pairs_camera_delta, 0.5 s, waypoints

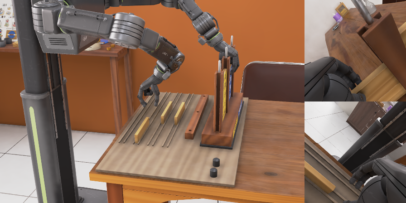R -8 7 1622, 10 93 36, -96 -1 28, 30, tips 13 18 105, 21 60 106, 5 61 105, -8 34 56, -18 33 50. L 290 -115 1643, 5 93 36, -95 -7 30, 9, tips 13 -28 105, 21 -50 105, 5 -49 106, -9 -36 47, -18 -35 43. Base. Camera 1479, -3 -93 -38

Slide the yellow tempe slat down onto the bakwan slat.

R: position x=+34 y=+0 z=+34 rotation rx=+0.3 ry=+0.1 rz=-0.3 grip=-1 thumb thumb_x=+0 thumb_y=+0 thumb_z=+0 index index_x=+0 index_y=+0 index_z=+0 middle middle_x=+0 middle_y=-1 middle_z=+0 ring ring_x=+0 ring_y=+0 ring_z=+0 little little_x=+0 little_y=+0 little_z=+0 | L: position x=-15 y=-34 z=-8 rotation rx=+0.5 ry=+4.9 rz=+1.6 grip=+21 thumb thumb_x=+0 thumb_y=+11 thumb_z=+0 index index_x=+0 index_y=-11 index_z=+0 middle middle_x=+0 middle_y=-11 middle_z=+0 ring ring_x=+0 ring_y=+1 ring_z=+5 little little_x=+1 little_y=+2 little_z=+4 | base forward=+0 left=+0 turn_left=+0.0
